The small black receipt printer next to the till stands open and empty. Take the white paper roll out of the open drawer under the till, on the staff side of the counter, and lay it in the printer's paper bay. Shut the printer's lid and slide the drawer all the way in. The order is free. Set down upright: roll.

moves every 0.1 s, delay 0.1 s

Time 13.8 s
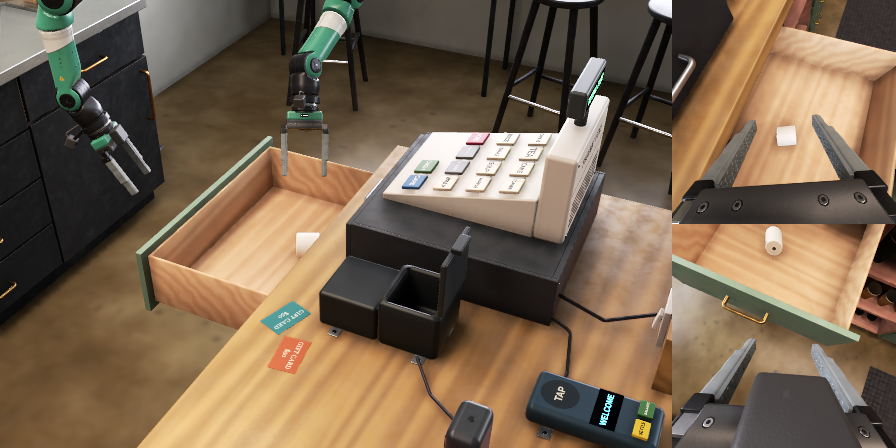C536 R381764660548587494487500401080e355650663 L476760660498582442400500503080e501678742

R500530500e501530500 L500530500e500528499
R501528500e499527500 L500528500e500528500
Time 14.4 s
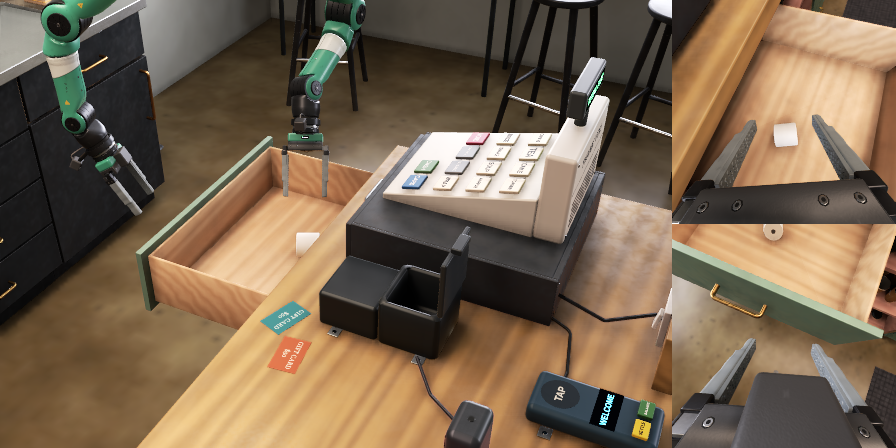C536 R381778660548587494487500401080e355663663 L476774660498582442400500503080e501692742

R500529500e500529500 L500529500e500529500
R500529500e500529500 L500529500e500529500
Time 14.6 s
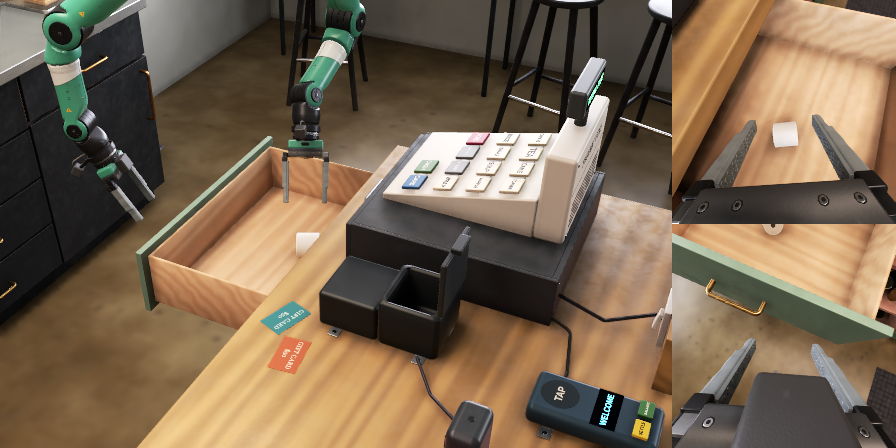C536 R381783660548587494487500401080e356668663 L476779660498582443400500503080e501696742

R500529500e500529500 L500529500e500529500
R500528500e499528500 L500528500e500529501
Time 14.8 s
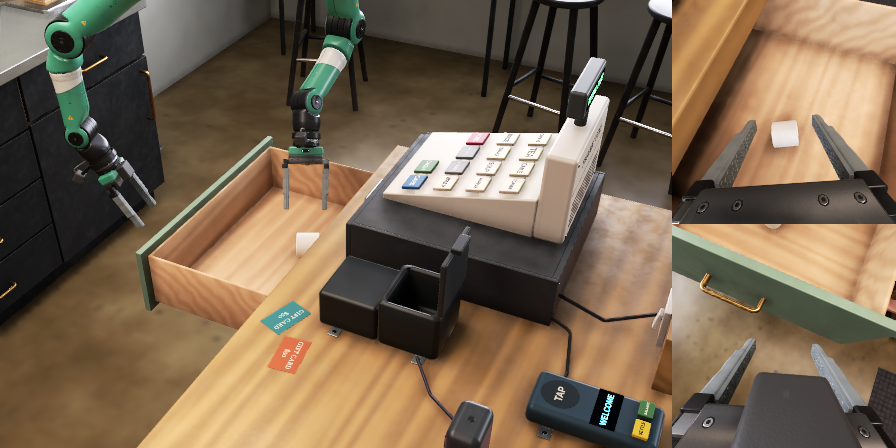C536 R381788660548587494487500401080e356673663 L476783660498582443400500503080e501701742

R500527500e498527500 L500527500e501529501
R500524500e496523500 L500524500e501528503
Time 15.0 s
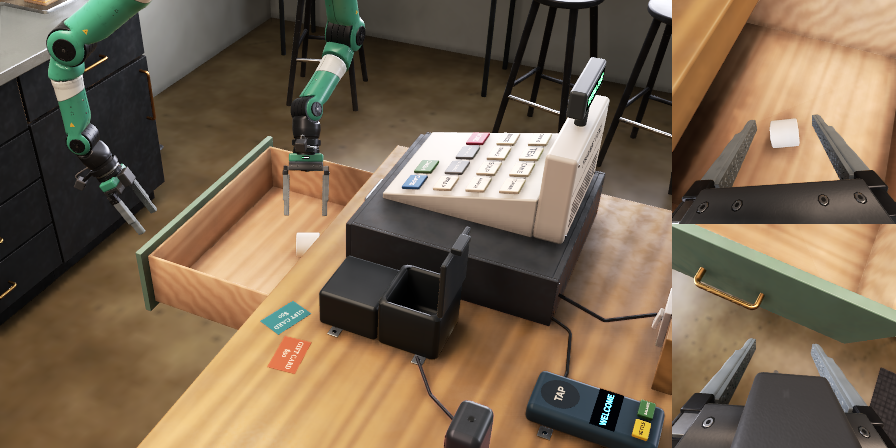C536 R381792660548587494487500401080e355677663 L476788660498582442400500503080e501706742

R500518500e495518500 L500519501e502523503
R499511500
